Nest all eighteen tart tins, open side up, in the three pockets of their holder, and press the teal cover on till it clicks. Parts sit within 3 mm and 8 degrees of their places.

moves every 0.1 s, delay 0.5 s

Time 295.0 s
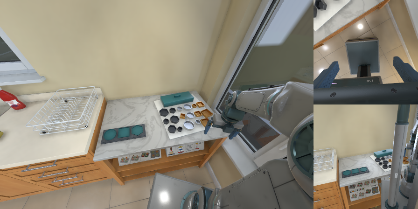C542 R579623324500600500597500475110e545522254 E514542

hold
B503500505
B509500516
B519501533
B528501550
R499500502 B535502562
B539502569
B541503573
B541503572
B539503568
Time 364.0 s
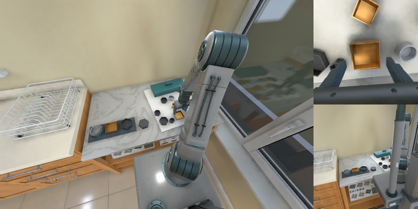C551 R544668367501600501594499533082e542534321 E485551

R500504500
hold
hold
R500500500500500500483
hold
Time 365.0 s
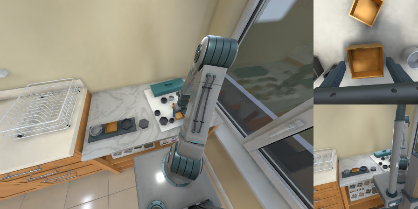C551 R544677367501600501594499533073e543539328 E485551

R498477499
R487466497
R474464494
R459472491500501500500
R450483489
R445492488
R444497488500501501500
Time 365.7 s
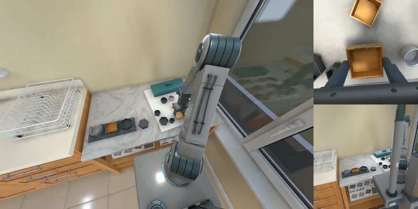C551 R544673367501600501594499533069e542536324 E485551

R444499488
R445499488
R445500488500501500500
R444500488
R444500487499501501500
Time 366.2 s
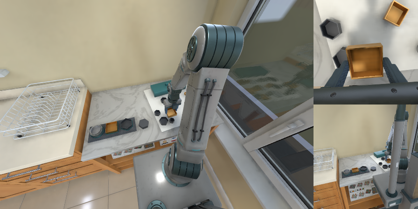C551 R523660362501600501595499532069e530528313 E485551

R444499487
R445499488500501501500
R445500488
R444500488
R444499488500501500500
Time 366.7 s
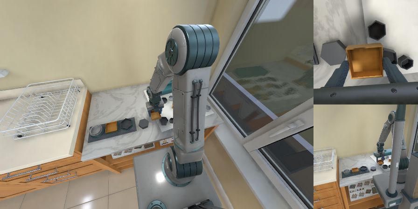C551 R494660356501600501595499530069e517528312 E485551

R444499488
R445500487500501501500
R445500487
R445501488500501501500e473514503
R446502488e471516504
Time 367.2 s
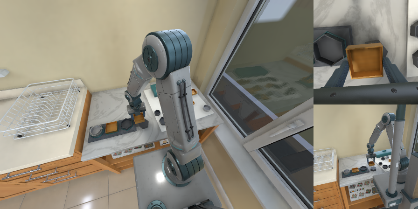C551 R464660349500600501596500529069e503531313 E485551

R449505489e470518502
R459508491500501501500e474517501
R472510494e481514502
R487506498
hold
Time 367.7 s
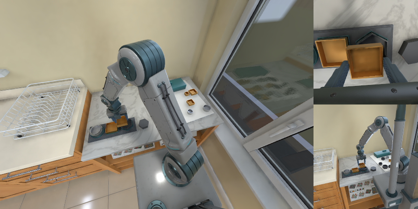C551 R435660343500600500596500527069e488537313 E485551

hold
hold
hold
hold
R500506499
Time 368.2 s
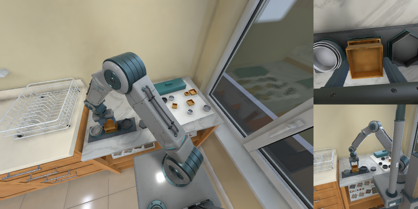C551 R417664339500600500597500526069e477545314 E485551

R500512499
R500516500
R500515500
R500515500
R500513500
R500508500
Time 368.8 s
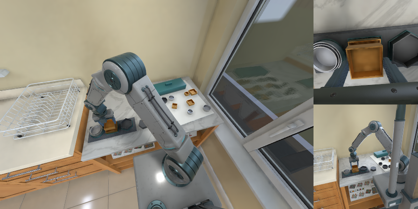C551 R417665339499600500597501526069e476545315 E485551

hold
hold
hold
hold
R501500500500500500510
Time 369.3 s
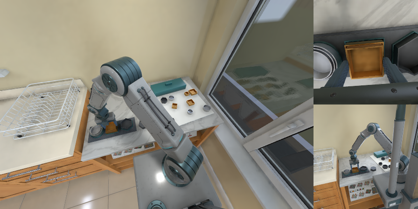C551 R417673339499600500597500526069e473549316 E485551

R501500500500500500508
hold
hold
hold
hold
R502490501
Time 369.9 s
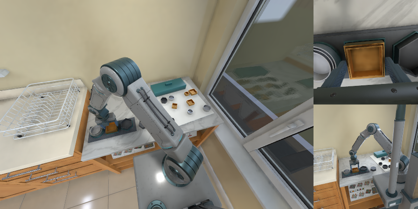C551 R417674339499600500597501526079e472549317 E485551

R507481504
R523481512500499500500
R539487521
R548493527
R550497528500499500500
R550499528
R550500528500499499500
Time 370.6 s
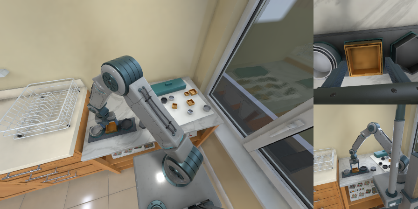C551 R418670340499600501597501526077e475547316 E485551

R549500528
R549500528
R550500528500499500500
R550500528
R550500528e530500512
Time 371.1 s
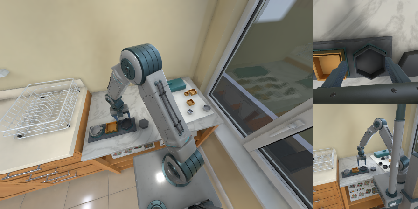C551 R441666352499600500596501528077e490540320 E485551

R550500528500499499500e530501512
R550500528
R549500528
R549500528
R550500528500499500500
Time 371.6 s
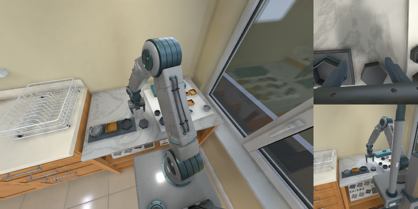C551 R467666367499600500596501529077e504538326 E485551

R550500527
R549500528
R549499528
R550499528500499499500
R550500527
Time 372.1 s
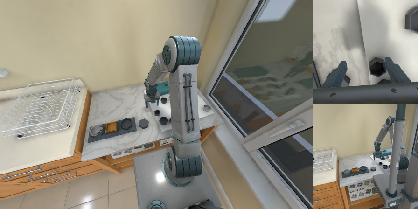C551 R493666382500600500595500530077e519540331 E485551

R549500528501499500500
R549500528
R550500528
R549500528500499500500e528519510
R549500527e527521510
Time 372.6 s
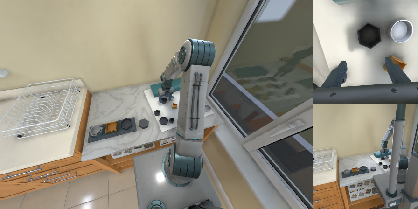C551 R519666396500600500595500532077e533544336 E485551

R550500527e525522511
R550499528500499499500e523525512
R550500528
R549502527
R548503527
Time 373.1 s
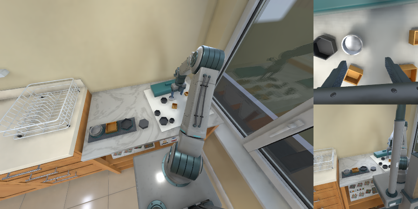C551 R545666411500600500594500533077e547552342 E485551

R546505526501499500500
R536509520
R524512513
R511508507
hold
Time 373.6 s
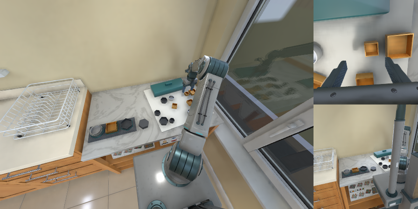C551 R571667425500600500594500535077e559566348 E485551

hold
hold
R500500500
hold
R500503500500500500495
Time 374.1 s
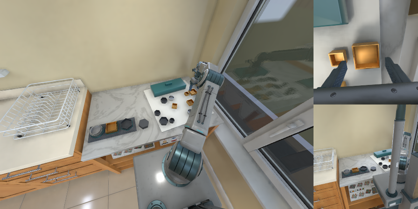C551 R587671434500600500593500536077e565583354 E485551

R499510501
R499515501
R499516500
R500512500
R500506500
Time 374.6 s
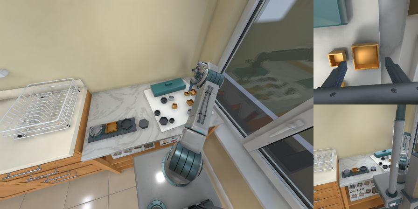C551 R587671435500600501593500536077e565583354 E485551

hold
hold
hold
R500500500500500500484
hold
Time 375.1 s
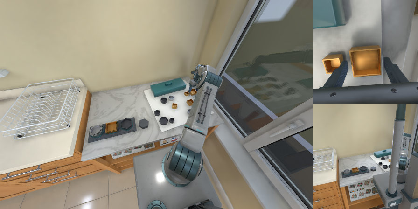C551 R587677435500600501593500536072e565586355 E485551

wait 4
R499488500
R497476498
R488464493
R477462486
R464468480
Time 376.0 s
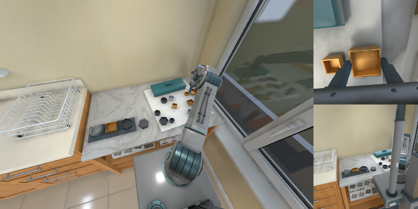C551 R587678435500600501593500536060e565586355 E485551

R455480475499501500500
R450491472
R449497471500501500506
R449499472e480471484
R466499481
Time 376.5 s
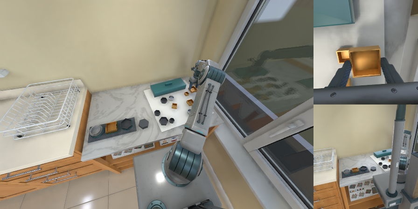C551 R582665432500600501593500536060e563574351 E485551

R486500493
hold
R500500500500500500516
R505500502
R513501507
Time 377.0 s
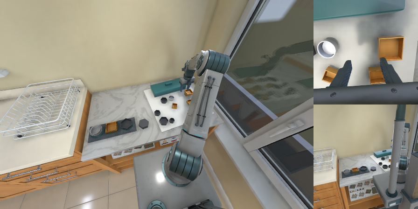C551 R557659418501600501594499534056e552554342 E485551

R522504511500501500500
R527504513
R528504514500501500500
R528504515
R527504514499501500500
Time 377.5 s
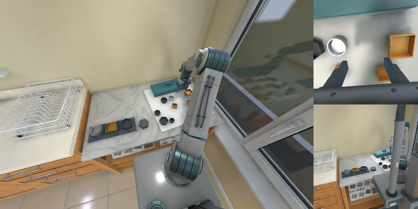C551 R554659416501600501594499534072e551553341 E485551

R523503512
R516502508
hold
hold
hold
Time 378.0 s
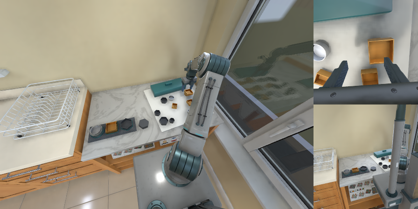C551 R567661423501600501594499533072e557560345 E485551

R500501501
R501509501
R500517501
R500520501
R500518500
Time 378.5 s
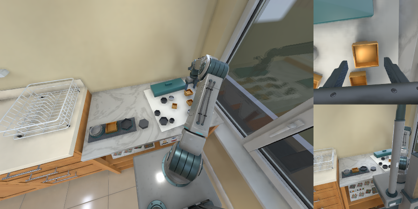C551 R574662427501600500595499532072e559566348 E485551

R500511500
hold
hold
hold
R500500500500500501484
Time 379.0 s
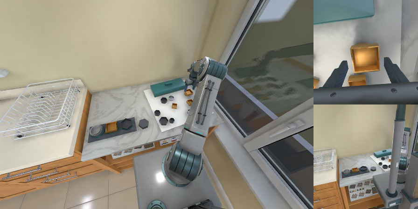C551 R574668427501600500595499532072e560569349 E485551

hold
hold
hold
R500500499500500500496
hold
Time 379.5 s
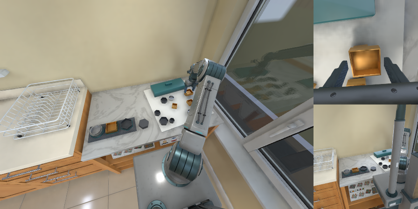C551 R574671427501600500595499532072e560570350 E485551

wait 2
R500489500
R497479499
R484474491
R468477482
R457483476
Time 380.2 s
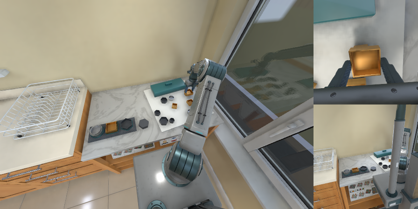C551 R574671427500600500595500532060e560570350 E485551

R452491474500501500500
R451497473
R450499473
R450499472e480480487
R451500472
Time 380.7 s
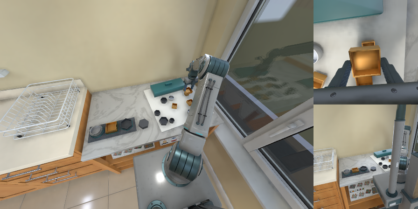C551 R568662423500600500595500532060e557561346 E485551

R451500472500501500500
R450500473
R450499473
R451500472
R451500472
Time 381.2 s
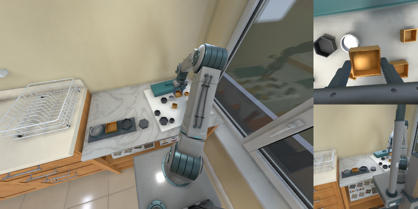C551 R542660409500600501595500531060e545548338 E485551

R450500472499501500500
R451499473
R451500473
R451500473500500501500
R451500472
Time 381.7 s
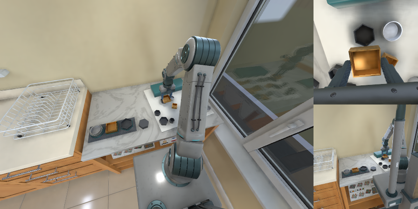C551 R516660395500600501595499530060e532540332 E485551

R451499472
R450499472500501500500
R450500473
R451500473
R451500473e478502494
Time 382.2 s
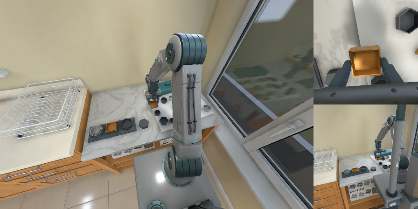C551 R491660380500600500596500529060e519536327 E485551

R451499472500501501500
R451499472
R451500472
R450500472
R451501473
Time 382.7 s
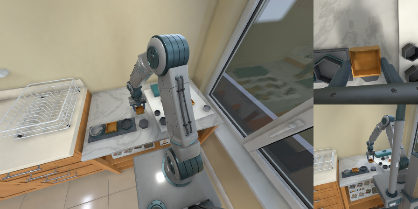C551 R465660366500600500596500528060e505536322 E485551

R452502473500501500500
R454505474
R464508480
R476510487500500501500
R489507494
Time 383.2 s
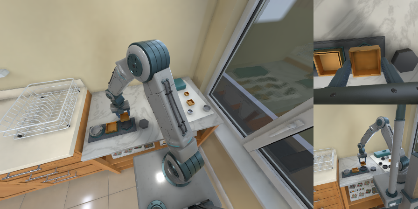C551 R439660351500600500596500527060e492538318 E485551

hold
hold
R501499500
hold
hold
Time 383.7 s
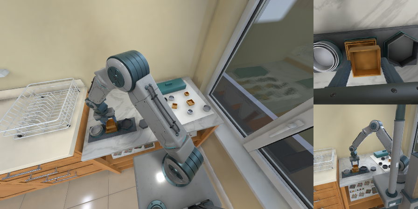C551 R418663340500600500596500526060e479544316 E485551

R500506500
R500512500
R500515500
R500515500
R501515499
R500513499
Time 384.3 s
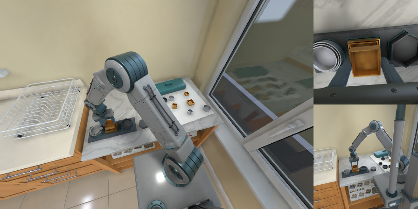C551 R417664339499600500596500526060e478544315 E485551

R500508500
hold
hold
hold
R500499500500500500510
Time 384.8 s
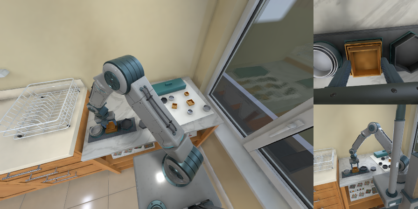C551 R417671339500600500596500526060e474548317 E485551

R500500500500500500508
hold
hold
hold
hold
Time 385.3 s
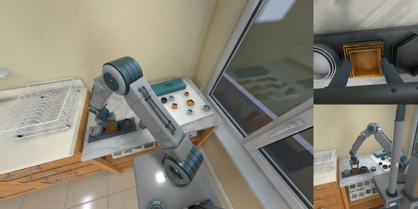C551 R417673339500600500596500526060e474549318 E485551

R500492499499501500530
R503484500498503500500
R516482503495508501500
R530487506492512502500
R539491509490515502500e536489518
R542494509489515502500e538492519
R544498510489515502500
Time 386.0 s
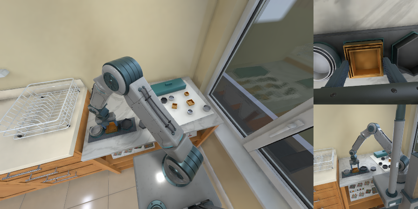C551 R417672339500600500597500526070e474549318 E485551

R544499510489515502500
R544499510489515502500
R543499510489515502500
R543500510489515502500
R543501510489515502500
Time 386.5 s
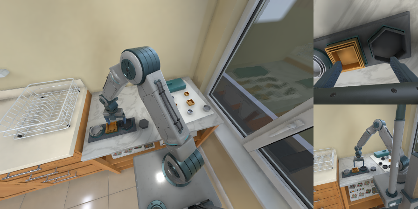C551 R432666342495599487600505504098e489543323 E485551

R542503510489515502500
R542505510489515502500
R538511510489516502500
R533516508489515502500
R521518505490514502500
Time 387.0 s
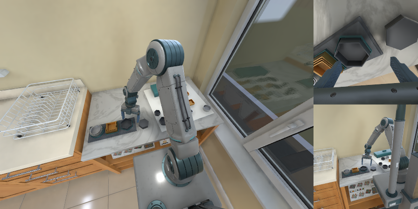C551 R455665347485594470597507476098e507541330 E485551

R510516503492512502500
R503510501495507501500
hold
hold
hold
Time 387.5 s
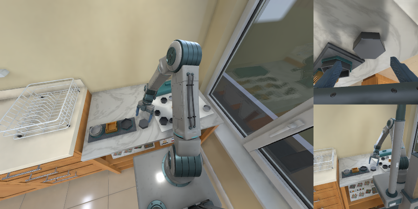C551 R475669352471586459586504449098e523545338 E485551

hold
R497506497
R495512495
R493515493
R493515493
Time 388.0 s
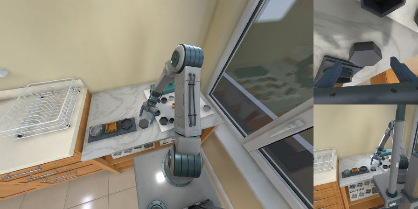C551 R478674353465582455579501439098e527550343 E485551

R494514492
R495513493
R497508495
hold
hold
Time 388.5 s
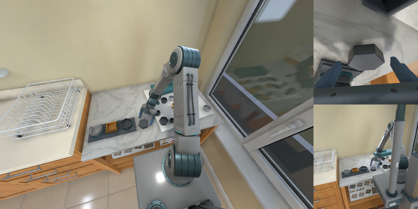C551 R476679351465582455579500439098e526552345 E485551

hold
R500500500500500500477
hold
hold
hold
hold
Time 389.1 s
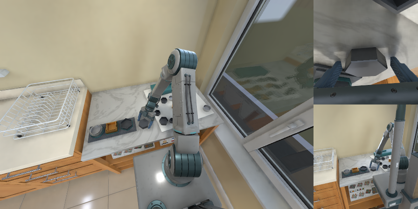C551 R474683348465582455579500439098e524556348 E485551

hold
R500497500500500500504
R500493500e504496497
R500490500
R501488500
R500484500501500500500
R500482501503499499500
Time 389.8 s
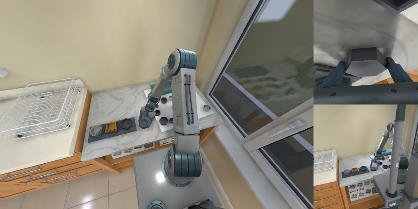C551 R474683348465582455579500439082e524556348 E485551

R501482502509496498500
R501483504514493498500
R500482506517491497500
R500483507518491497500
R499484510518492497500
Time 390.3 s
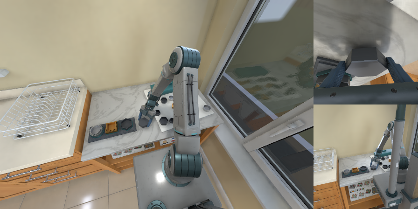C551 R474678348465583456579501439082e526552344 E485551

R499484512518492497500
R498485515518492497500
R497487517518492497500
R496490519517492497500
R496492521517492497500
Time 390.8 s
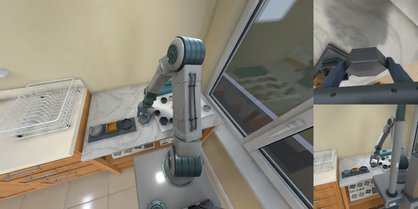C551 R474669351473593474586511451082e522539331 E485551

R495495522518492497500
R495496522518492497500
R495498522518492497500
R495499522518492497500
R495500522518492497500
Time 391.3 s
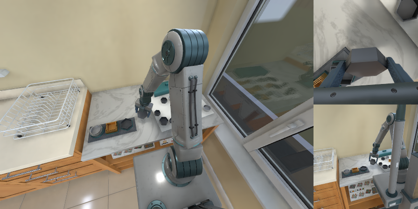C551 R473662359480598501593519469082e516531318 E485551

R494501521518492497500
R494504521518492497500
R495506520518492497500
R496508519518492497500
R496510518518492497500
